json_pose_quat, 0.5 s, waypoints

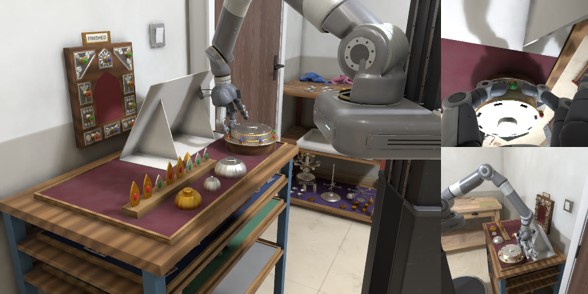R 371 -499 64, -13 -1 -99, -33 -94 6, 26, tips 0 -26 158, 30 125 157, 0 23 160, -30 124 158. Base. Camera 380 871 486, 2 -94 -34, -100 -2 0
{"arm": {"position": [0.371, -0.499, 0.064], "rotation": [0.018, 0.983, -0.169, -0.065], "gripper": 0.026, "thumb": [0.000, -0.026, 0.158], "index": [0.030, 0.125, 0.157], "middle": [0.000, 0.023, 0.160], "ring": [-0.030, 0.124, 0.158]}, "base": [0.000, 0.000, 0.000]}

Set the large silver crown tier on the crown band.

{"arm": {"position": [0.349, -0.444, 0.107], "rotation": [0.019, 0.990, -0.128, -0.054], "gripper": 0.043, "thumb": [0.000, -0.034, 0.158], "index": [0.030, 0.124, 0.157], "middle": [0.000, 0.032, 0.160]}}
